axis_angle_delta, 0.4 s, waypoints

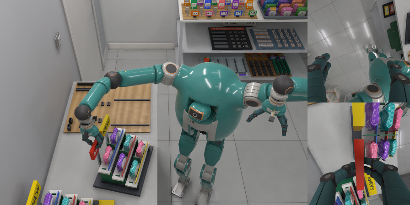R 539 -411 276, -2 9 -100, -24 97 9, 12, tips 0 -13 145, 12 16 146, -12 15 146. L 279 324 522, 0 0 -100, 0 -100 0, 126, tips 0 75 145, 12 -74 147, -12 -74 147. Base. Camera 1225 268 1543, -61 -31 -73, -44 90 -1

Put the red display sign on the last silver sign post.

right position: 0.0 0.0 -0.2; rotation: -0.40 0.91 0.10 0.1; gripper: 2.1; thumb: 0.0 -0.5 0.0; index: 0.0 0.6 0.0; middle: 0.0 0.6 0.0
left position: 0.0 0.0 0.0
base: 0.0 0.0 0.0
